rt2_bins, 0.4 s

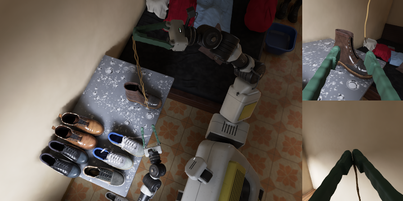R 590 -274 958, 84 48 26, 50 -87 0, 0. L 549 -168 219, 58 -82 -1, -82 -58 0, 50. Camera 352 135 1540, 17 -34 -93, -93 -38 -4

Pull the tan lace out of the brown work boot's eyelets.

0 127 128 129 128 128 128 251 128 128 128 128 128 128 152
